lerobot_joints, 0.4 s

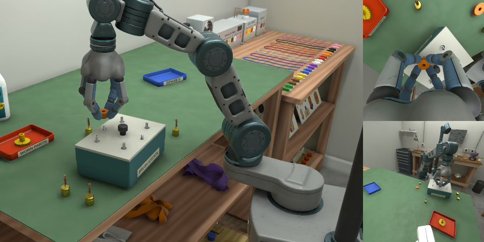R joints 11 -40 21 52 -2 106 -139, 569 159 1195, 3 1 -100, -98 18 -3, 22, tips 0 -20 156, 21 0 157, 0 22 157, -21 0 158. Torso joints 591. Base. Camera 151 1064 1653, 21 -87 -44, -97 -25 5
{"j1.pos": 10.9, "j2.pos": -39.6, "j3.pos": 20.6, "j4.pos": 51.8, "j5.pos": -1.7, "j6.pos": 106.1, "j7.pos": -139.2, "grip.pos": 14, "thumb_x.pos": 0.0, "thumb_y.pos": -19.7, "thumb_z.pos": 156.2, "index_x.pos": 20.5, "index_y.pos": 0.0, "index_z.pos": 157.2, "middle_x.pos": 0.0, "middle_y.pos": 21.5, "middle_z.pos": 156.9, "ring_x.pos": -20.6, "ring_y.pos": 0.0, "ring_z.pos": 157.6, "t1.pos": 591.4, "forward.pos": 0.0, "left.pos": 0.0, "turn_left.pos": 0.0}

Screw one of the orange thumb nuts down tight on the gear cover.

{"j1.pos": 11.8, "j2.pos": -41.3, "j3.pos": 21.8, "j4.pos": 52.8, "j5.pos": 0.8, "j6.pos": 105.4, "j7.pos": -148.7, "grip.pos": 5, "thumb_x.pos": 0.0, "thumb_y.pos": -8.3, "thumb_z.pos": 150.4, "index_x.pos": -2.6, "index_y.pos": 0.0, "index_z.pos": 144.6, "middle_x.pos": 0.0, "middle_y.pos": -0.3, "middle_z.pos": 145.3, "ring_x.pos": 2.7, "ring_y.pos": 0.0, "ring_z.pos": 145.0, "t1.pos": 591.4, "forward.pos": 0.0, "left.pos": 0.0, "turn_left.pos": 0.0}
